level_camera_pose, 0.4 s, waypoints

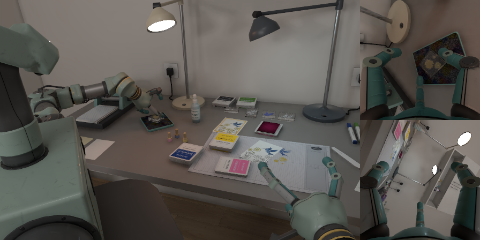R 208 389 479, -3 1 100, 2 -100 2, 137, tips 0 -77 146, 66 38 147, -66 39 146. L -149 488 1167, 42 70 57, 49 36 -80, 86, tips 0 51 147, 44 -26 146, -44 -26 146. Camera 1309, -4 43 90, 100 8 0
R552597370497501600502400502137t500500500i500500500m500500500 L463622542542570557549536420086t500500500i500500500m500500500

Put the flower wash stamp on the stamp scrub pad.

R552597370497501600502400502136t500499500 L453604528542570557549536420086
